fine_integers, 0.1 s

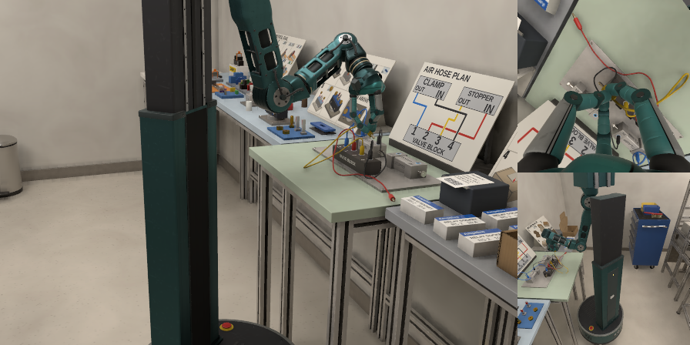R 368 204 152, 21 -14 -97, -82 51 -25, 2, tips 0 4 145, 10 6 152, -11 6 151. Base. Camera 759 -1366 535, -40 86 -31, 91 43 1
36828,20359,15163,-14552,26294,-3369,240,0,434,14507,1037,599,15185,-1056,610,15121,0,0,0

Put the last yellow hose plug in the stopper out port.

39398,25092,15381,-14935,27573,-171,3704,0,2026,13202,-2674,-1508,11679,2510,-1471,11840,6,-1,-3
